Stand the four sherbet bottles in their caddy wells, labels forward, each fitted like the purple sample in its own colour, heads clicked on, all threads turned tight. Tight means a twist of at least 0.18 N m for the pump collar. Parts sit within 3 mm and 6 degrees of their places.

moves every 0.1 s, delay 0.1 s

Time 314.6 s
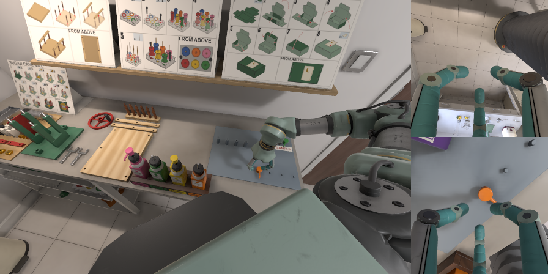C550 R562656339500600499503499400039t500472646i524514646m477514646e619563315 L379526241500600500588500548040t500528646i524486646m476486646e391490176 E475550

R513507500
hold
hold
hold
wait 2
R499498500
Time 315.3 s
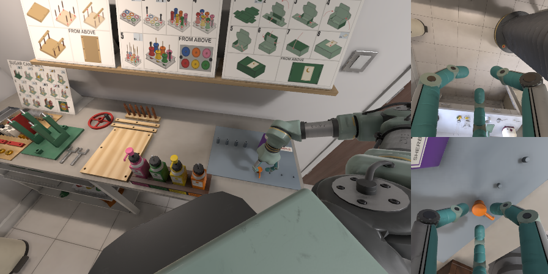C550 R565658340500600500503500400039t500472646i524514646m477514646e620563314 L379526241500600500588500548040t500528646i524486646m476486646e391490176 E475550

hold
hold
R499499499
hold
hold
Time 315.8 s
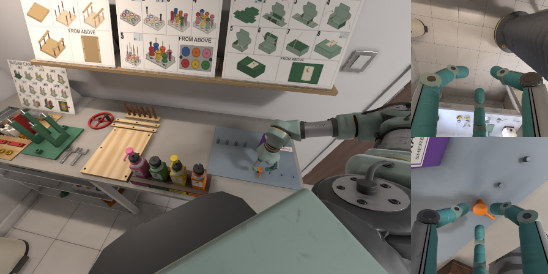C550 R565657340500600500503500400039t500472646i524514646m477514646e620563314 L379526241500600500588500548040t500528646i524486646m476486646e391490176 E475550

hold
R501502499
R501505499
R501510498501499500500
R500512498
R500512499
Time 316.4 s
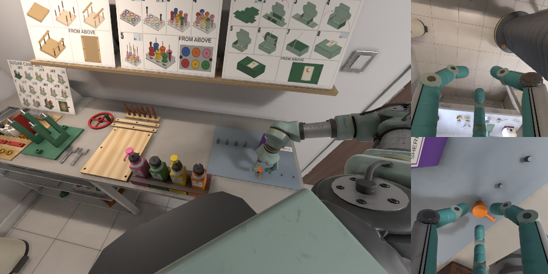C550 R565660340500600500503500400039t500472646i524514646m477514646e619565314 L379526241500600500588500548040t500528646i524486646m476486646e391490176 E475550

R500509499
R500504499500500500500
R500501499
hold
Rt500505500i496498500m503498500
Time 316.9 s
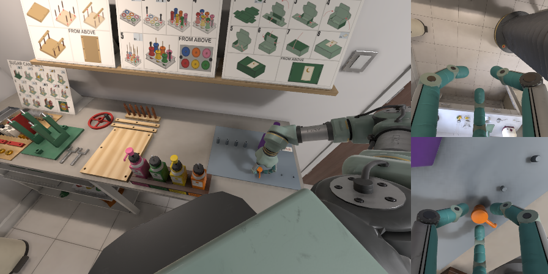C550 R565663339500600500503500400039t500472646i524514646m477514646e619566315 L379526241500600500588500548040t500528646i524486646m476486646e391490175 E475550

hold
Rt500505500i496498500m503498500
Rt500505500i496498500m503498500
Rt500505500i496498500m503498500
Rt500505500i496498500m503498500
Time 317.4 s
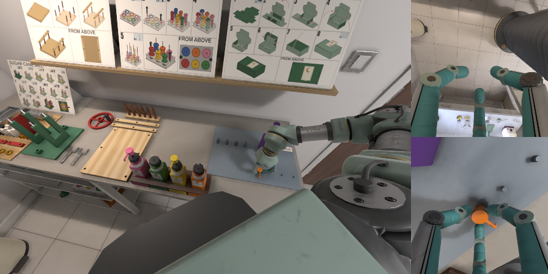C550 R565663339500600500503500400027t500480647i519511647m480511646e619566315 L379526241500600500588500548040t500528646i524486646m476486646e391490176 E475550

Rt500499500i498499500m503498500
Rt500499500i500500499m504498501
Rt500505498i494496497m504498498
Rt500512495i486492493m512494493
Rt500514494i483491492m514492491
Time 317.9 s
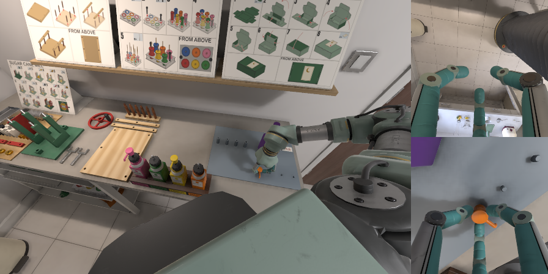C550 R565663339500600500503500400023t500481647i517510646m483510646e619566315 L379526241500600500588500548040t500528646i524486646m476486646e391490176 E475550

hold
R500495499i485491492
R500489499m514492493
R497480498
R491471497
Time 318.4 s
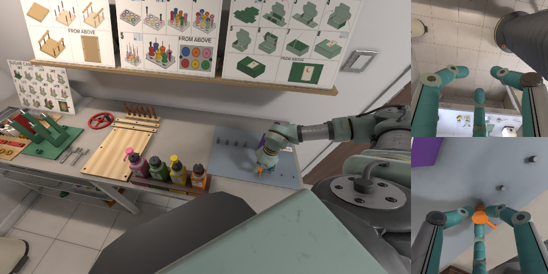C550 R565661339500600500503500400022t500482646i516510646m483509646e619565314 L379526241500600500588500548040t500528646i524486646m476486646e391490175 E475550

R479465494
R465463490
R454463488e480502523
R449463486e474503529
R448462486e468505532
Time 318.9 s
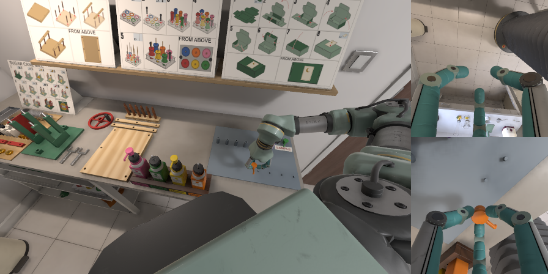C550 R549645336500600500503500400022t500482646i516510646m483509646e614564320 L379526241500600500588500548040t500528646i524486646m476486646e391490176 E475550

R448462485
R448462486
R447462485
R447462485
R447462485
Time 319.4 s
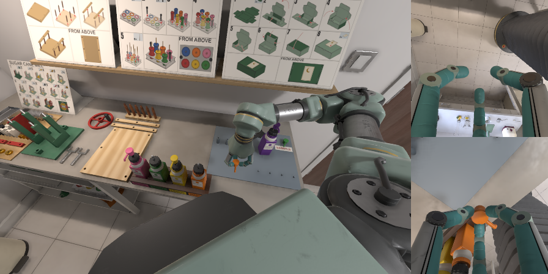C550 R529630330500600500503500400022t500482646i516510646m483509646e601566332 L379526241500600500588500548040t500528646i524486646m476486646e391490175 E475550

R448462486
R448463486
R448466486
R449471486i484492492m514493493
R455478488
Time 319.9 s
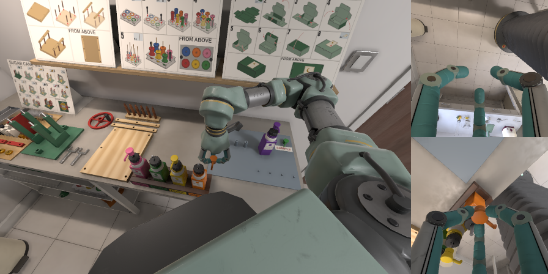C550 R505615324500600500503500400022t500482646i516510646m483509646e574562346 L379526241500600500588500548040t500528646i524486646m476486646e392490175 E475550

R467486492
R480493495
hold
hold
hold
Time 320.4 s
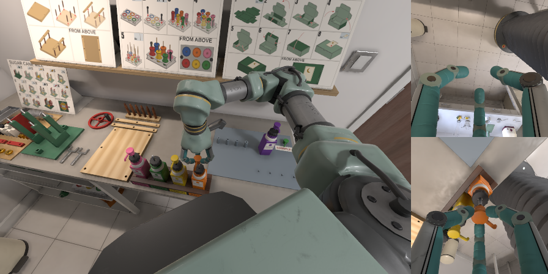C550 R494610321500600500503500400022t500482646i516510646m483510646e557560350 L379526240500600500588500548040t500528646i524486646m476486646e392490175 E475550

hold
hold
hold
hold
R502499500
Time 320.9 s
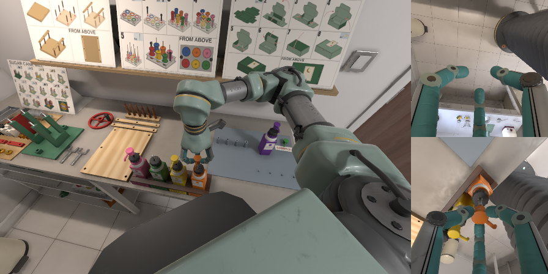C550 R494610321500600500503500400022t500482646i516510646m483510646e557560350 L379526240500600500588500548040t500528646i524486646m476486646e392490175 E475550

hold
hold
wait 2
R502501499499501500500
R502503499
R503504500
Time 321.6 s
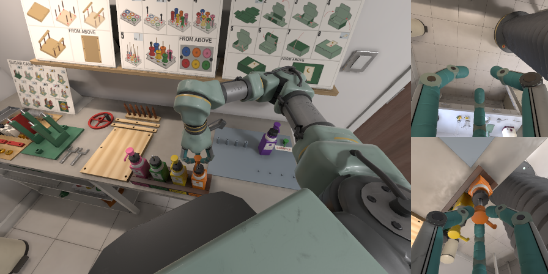C550 R494610321500600500503500400022t500482646i516510646m483510646e557561349 L379526240500600500588500548040t500528646i524486646m476486646e392490175 E475550

R503505500499500500500m514494494
R502505500
R501505499
R501504499
R501504499
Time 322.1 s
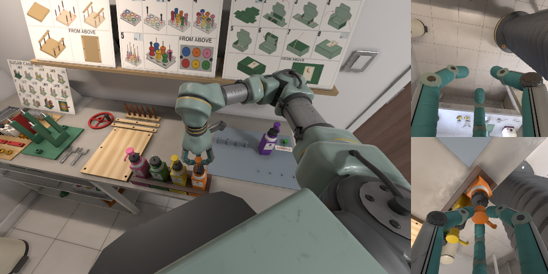C550 R494613321500600498503498400022t500483646i516511646m483510646e558562349 L379526240500600500588500548040t500528646i524486646m476486646e392490175 E475550

R502504500
R502504500
hold
R501499499t499514493i482489490m517492491
R502498499t499514493m518491490
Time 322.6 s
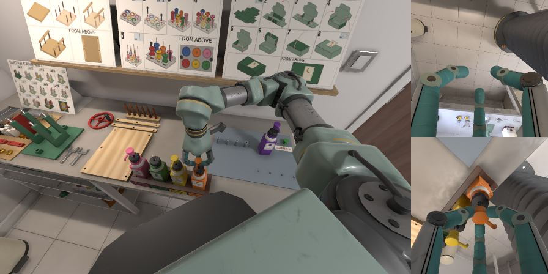C550 R494614321500600499503499400022t500483646i516511646m483510646e558563349 L379526240500600500588500548040t500528646i524486646m476486646e392490175 E475550

Rt499514493
Rt499514493i481489489m517491491
Rt499514493
hold
Rt499517491i477487486m522489488
R502501499t499524485i469482477m530484479
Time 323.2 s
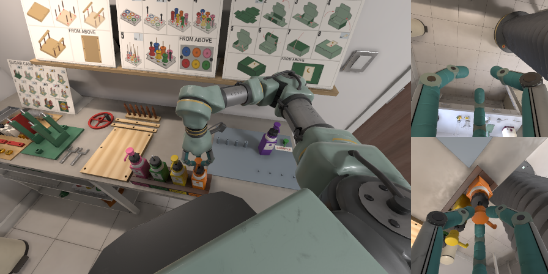C550 R494614321500600498503498400021t500483646i516511646m483510646e558563349 L379526240500600500588500548040t500528646i524486646m476486646e392490175 E475550

R501503499t499525485
R501505499t499525485i468481475m532483477
R502506499t499528482i465479470m535481472
R502507499t499531479i462477465m538479467
R502508499500500500500t499532477i461476462m540478464
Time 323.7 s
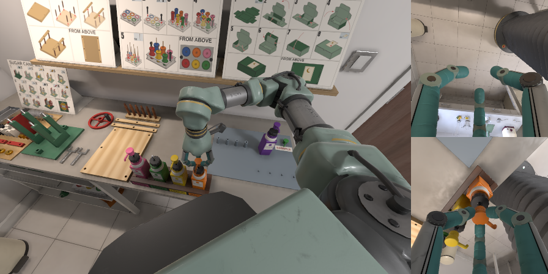C550 R494615321500600499503499400020t500484645i515511646m483510646e558564349 L379526240500600500588500548040t500528646i524486646m476486646e392490175 E475550

R502509499t499532478
R502510499t499532478i461476463
R502511499t499532478m540478465
R502512499i462476464m539477464
R502513499
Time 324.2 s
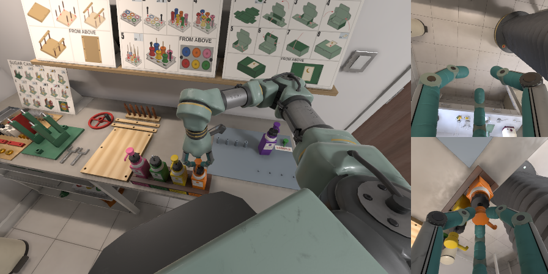C550 R494616322500600499503499400020t500485645i515511645m483511645e559564349 L379526241500600500588500548040t500528646i524486646m476486646e392490176 E475550

R502514499
R502515499
R502514499
R502515499
R502517499
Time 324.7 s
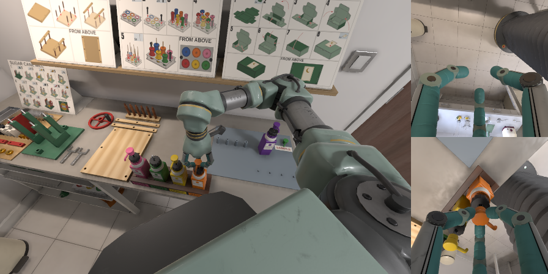C550 R494617322499600499503499400020t500484645i515511645m483510645e559565349 L379526241500600500588500548040t500528646i524486646m476486646e392490176 E475550

R502518499
R501500501500500500500
R502499500
hold
hold
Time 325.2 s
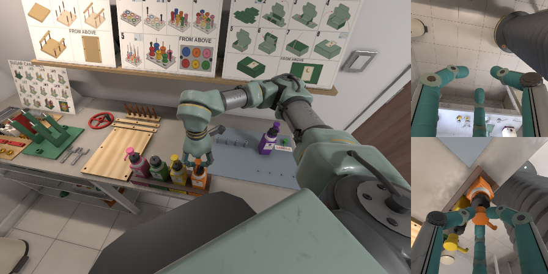C550 R494617322499600499503499400020t500485645i515511644m483510645e559565349 L379526241500600500588500548040t500528646i524486646m476486646e392490176 E475550

R502501499500500500500
hold
hold
R502500499
R502498499
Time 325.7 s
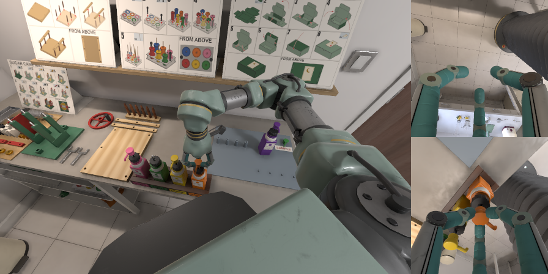C550 R494617322499600499503499400020t500485645i515511645m483510645e559565349 L379526241500600500588500548040t500528646i524486646m476486646e392490176 E475550

R502496499
R502494499
R501493499500500500500t500528483i466478473m534480474
R501494499t500527484i467479475m533480475
Rt500530480i464477469m536479470
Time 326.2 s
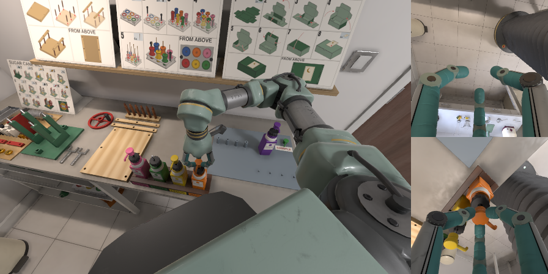C550 R494616321500600499503499400020t500484645i515511645m483510645e559564349 L379526240500600500588500548040t500528646i524486646m476486646e392490175 E475550

Rt500533476i461476463m539477464
hold
Rt500533477
R501499499500498500500
R501501499500496500500t500531478i463477466m538478467
R501501499500495500500t500516491i480487487m521488487
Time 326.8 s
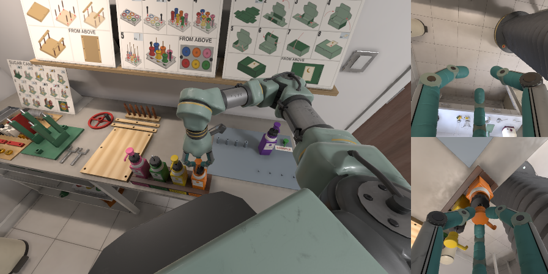C550 R494616321500600499505499400020t500484645i515511645m483510645e559564349 L379526240500600500588500548040t500528646i524486646m476486646e392490175 E475550

Rt500499500i500499500m501500500
Rt500498500i501501500m499501500
Rt500498500i502501500m498501500
Rt500498500i502502500m498502500
Rt500495500i504502500m496502500
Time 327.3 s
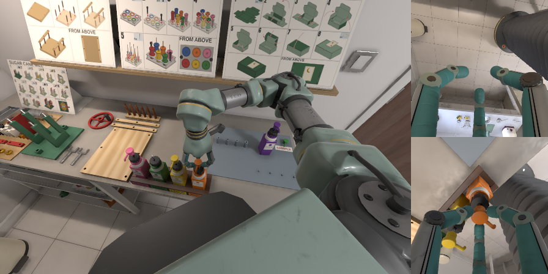C550 R494616321500600499508499400027t500480646i517512646m480511646e559564349 L379526240500600500588500548040t500528646i524486646m476486646e392490175 E475550

Rt500494500i505501500
Rm498501500
Rt500497501
Rt500498501i503501501m499501501
R501495500t500498501
R502489500
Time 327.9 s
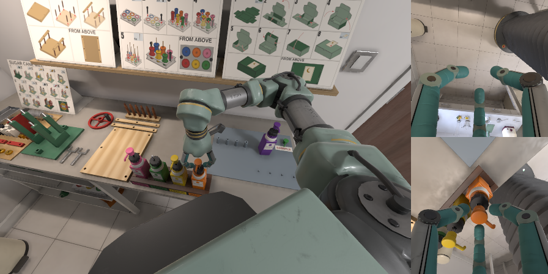C550 R494616321500600499508499400038t500473647i523513646m477513646e558564349 L379526240500600500588500548040t500528646i524486646m476486646e392490175 E475550

R506483501t500499500
R514481502501501500500
R529486505502502500500
R545495509503503500500
R557505512504504500500
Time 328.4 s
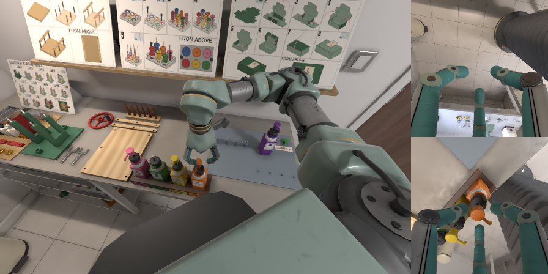C550 R500610323500600500506500400039t500472647i524514647m476514647e568559348 L379526240500600500588500548040t500528646i524486646m476486646e392490175 E475550

R562513514504505500500
R563519513504505499500
R562524513504505499500
R560527513505505499500
R559529514505505500500
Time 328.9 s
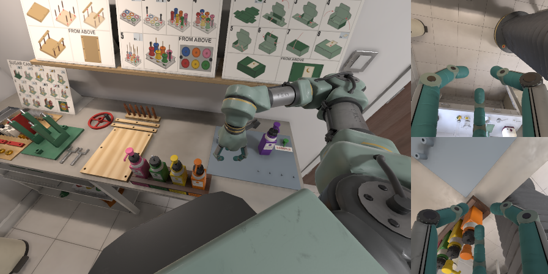C550 R524616329500600506500506400040t500472647i524514647m476514647e592560338 L379526240500600500588500548040t500528646i524486646m476486646e391490175 E475550

R560529513505504500500
R560527513505504500500
R561527513505505499500
R560526514505505499500
R560526514505505500500
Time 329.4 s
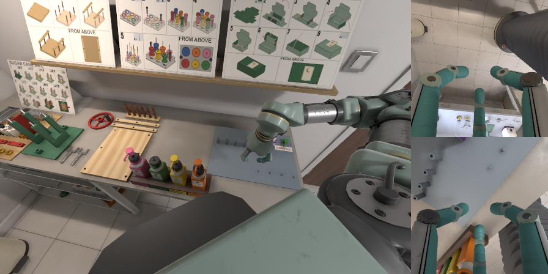C550 R550629336501599513492513401040t500472647i524514647m476514647e618559318 L379526241500600500588500548040t500528646i524486646m476486646e391490175 E475550

R560526516506505500500
R560525517505505500500
R559524520505505500500
R557522524505504500500
R556520529505504500500
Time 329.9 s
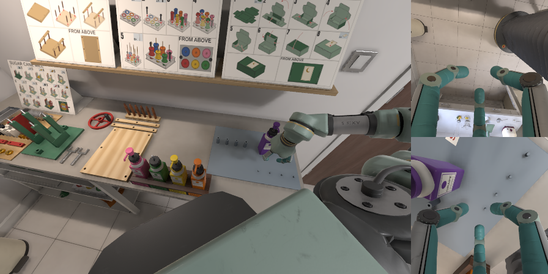C550 R576641344502598519485520403040t500472647i524514647m476514647e629551301 L379526241500600500588500548040t500528646i524486646m476486646e391490176 E475550

R553518535504504500500
R550517539504504500500
R545516545504504500500
R541517548504505500500
R535516551504505499500
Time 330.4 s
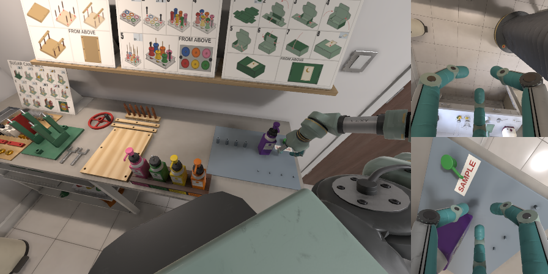C550 R601651362504597525478526406040t500472647i524514647m476514647e629552301 L379526241500600500588500548040t500528646i524486646m476486646e391490176 E475550

R528516551504505499500
R520513544504504499500
R514509532503504500500
R508504518
R503501507
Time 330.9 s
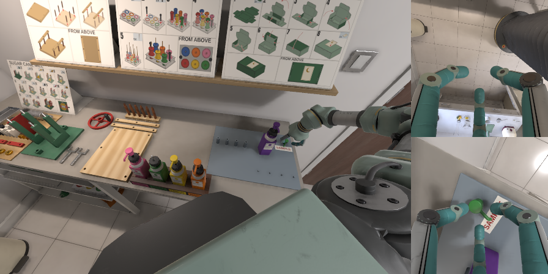C550 R612658382506595529472530409040t500472647i524514647m476514647e623560310 L379526241500600500588500548040t500528646i524486646m476486646e391490175 E475550

hold
hold
hold
hold
hold
hold
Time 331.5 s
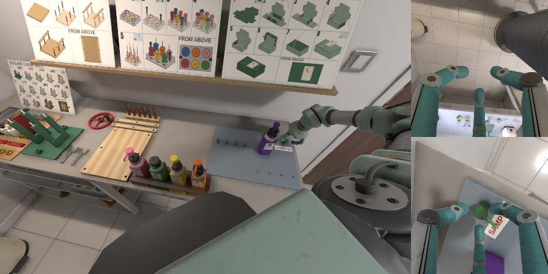C550 R612658383506595530472530409040t500472647i524514647m476514647e623560310 L379526241500600500588500548040t500528646i524486646m476486646e391490175 E475550

R499498499
hold
R499497499
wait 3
R500501499498500500500
R499504500496501501500e494503508
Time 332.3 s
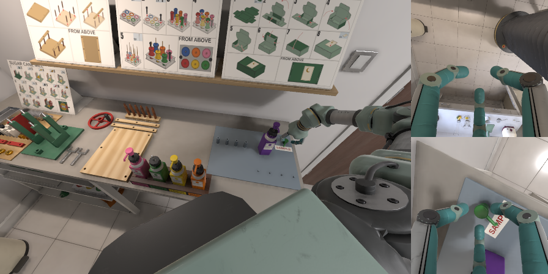C550 R612658383506595529472530409040t500472647i524514647m476514647e623560310 L379526241500600500588500548040t500528646i524486646m476486646e391490175 E475550

R498509502493501501500e488506515
R499512503491501502500
R498512502492500502500
R499509500494500502500
R500504499496500501500
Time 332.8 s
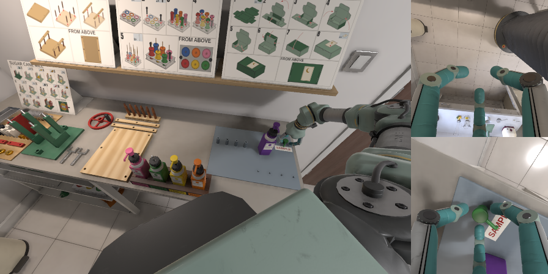C550 R611663384504598519470520407040t500472647i524514647m476514647e618563315 L379526241500600500588500548040t500528646i524486646m476486646e391490175 E475550

hold
hold
Rt500505500i496498500m504498500
Ri495497500m505497500
Rt500505500i495497500m505497500
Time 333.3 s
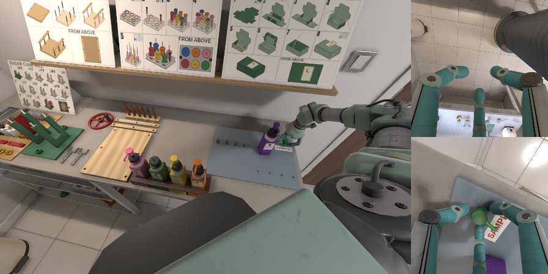C550 R611664384503599517470517406033t500476647i521512647m479512647e617565317 L379526241500600500588500548040t500528646i524486646m476486646e391490175 E475550

Rt500505500i495497500m505497500
Rt500505500i495497500m505497500
Rt500505500i495497500m505497500
Rt500504498i494497497m506497497
Rt500510495i486492492m514492492
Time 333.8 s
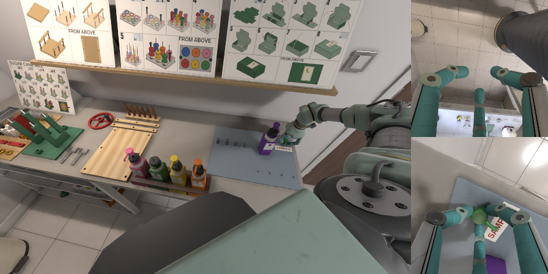C550 R611664384503599517470517406024t500480647i517510648m483510648e617565317 L379526241500600500588500548040t500528646i524486646m476486646e391490175 E475550

Rt500516491i479488486m521488486
R499499499t500517491i478488486m522487486
R499498499i479488488m521488487
R499493497i480488488
R498486494
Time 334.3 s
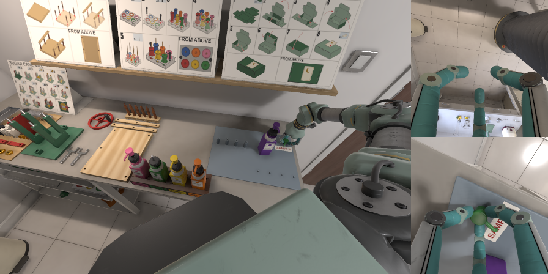C550 R611664384503599517470517406021t500481646i516509646m484509646e617564317 L379526241500600500588500548040t500528646i524486646m476486646e391490175 E475550

R493480482501499500500
R487477469502498500500
R479478456502497500500
R472479448502497501500
R465480446501497501500
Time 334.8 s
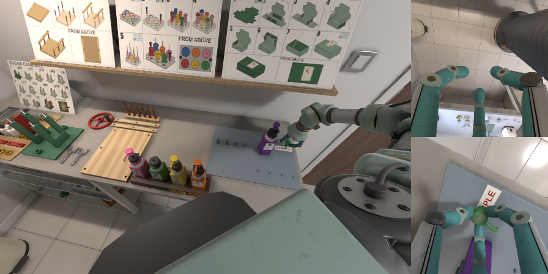C550 R606656373503598519472519406021t500481646i516509646m484509646e624558309 L379526241500600500588500548040t500528646i524486646m476486646e391490175 E475550

R461481448501497501500
R455481453501497501500
R451480458500497501500
R446479465500497501500
R443478472
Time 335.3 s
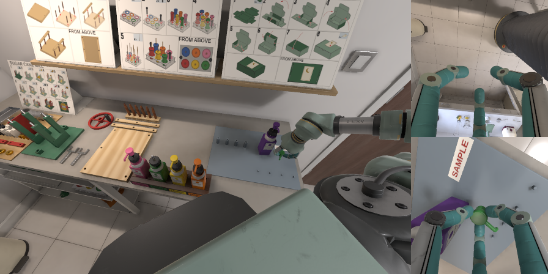C550 R588648352501598521476520405021t500481646i516509646m484509646e630551300 L379526241500600500588500548040t500528646i524486646m476486646e391490176 E475550

R440478478499497501500
R439477484499497500500
R438477488498496500500
R438477491
R437477494499497500500e463516547
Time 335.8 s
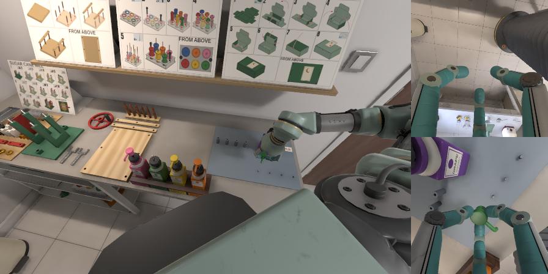C550 R558637343500598519481519404021t500481646i516509646m484509646e622558312 L379526241500600500588500548040t500528646i524486646m476486646e391490176 E475550

R437477496499496500500
R437477497498496499500m521487487
R438477496498496499500
R438477496498496500500
R438477496499496500500
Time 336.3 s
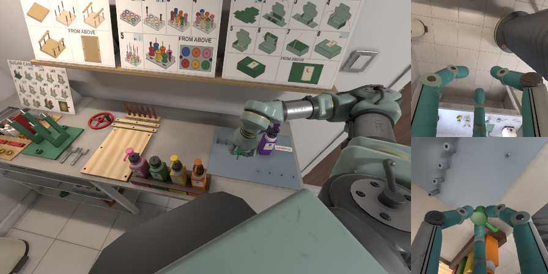C550 R530627341500599517487517402021t500481646i516509646m484509646e600562333 L379526241500600500588500548040t500528646i524486646m476486646e392490175 E475550

R438476495499497500500
R438476495499497500500
R438475495498496500500
R438476494498496500500
R438477493499496500500
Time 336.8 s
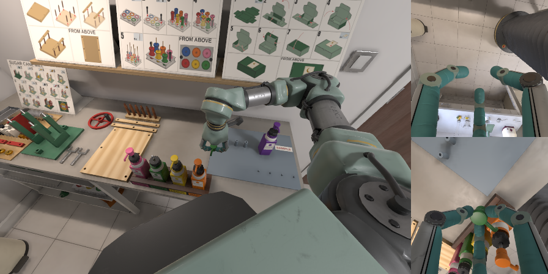C550 R505618340499599515492515401021t500481646i516509646m484509646e577561345 L379526241500600500588500548040t500528646i524486646m476486646e392490175 E475550

R438479492499497500500
R437482490499497500500
R437485488499496500500
R436490487499496501500
R437495485499496501500
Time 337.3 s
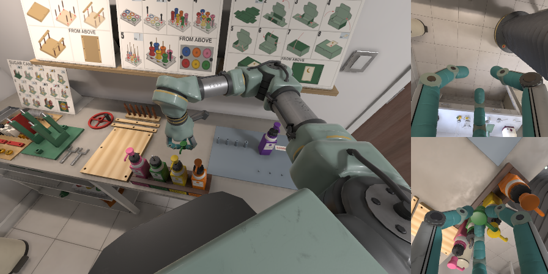C550 R474610335499599513498513401021t500481646i516509646m484509646e541556350 L379526240500600500588500548040t500528646i524486646m476486646e392490175 E475550

R441499485499497501500
R446502485500497500500
R459503488500497500500
R472503491
R487501495
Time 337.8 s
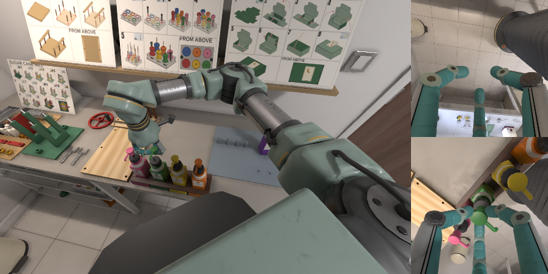C550 R452611329499599512502512401021t500481646i516509646m484509646e519556346 L379526240500600500588500548040t500528646i524486646m476486646e393490175 E475550

R496500498
R501499500500500501500
Ri481488489m520486487
hold
hold
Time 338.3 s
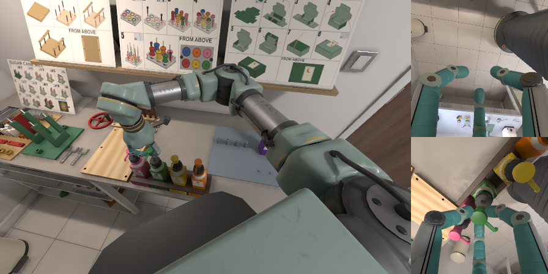C550 R451612329499599512502512401021t500481646i516509646m484509646e518557345 L379526240500600500588500548040t500528646i524486646m476486646e392490175 E475550

hold
R502499499
R503499499
hold
hold
hold
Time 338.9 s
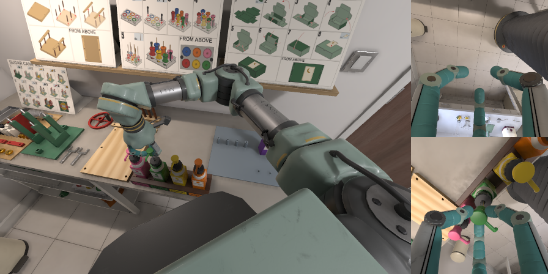C550 R451612329498599512502512401021t500481646i516509646m484509646e518557345 L379526240500600500588500548040t500528646i524486646m476486646e392490175 E475550

hold
R502500499501500501500
R502502499502499504500
R503504498503499505500
R503504498503499505500
R502505498
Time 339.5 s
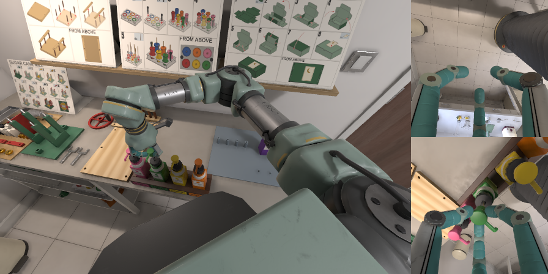C550 R451613329494599514503514401021t500481646i516509646m484509646e520558346 L379526240500600500588500548040t500528646i524486646m476486646e392490175 E475550

R502505499
R501505500
R501505500
R501505499
R502503499
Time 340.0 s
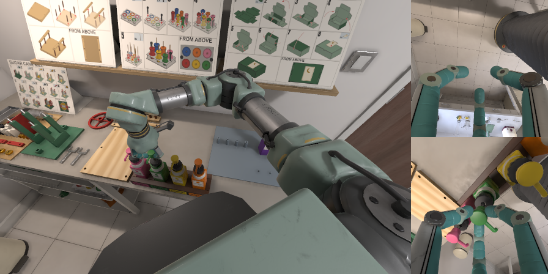C550 R451615329493599515503516401021t500481646i516509646m484509646e521560346 L379526240500600500588500548040t500528646i524486646m476486646e392490175 E475550

R502499500
R502498500
hold
hold
R502499499
hold
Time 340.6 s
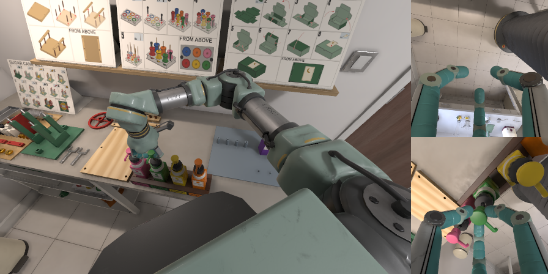C550 R451615329493599515503516401021t500480646i516509646m484508646e521560346 L379526240500600500588500548040t500528646i524486646m476486646e392490175 E475550

Rt500519490i480487488m523486485
R502500499t500529482i468481475m534480472
R503502498t500535476i462478466m540477462
R503503498501500501500i462477465
R502505498i462477466
R502506499
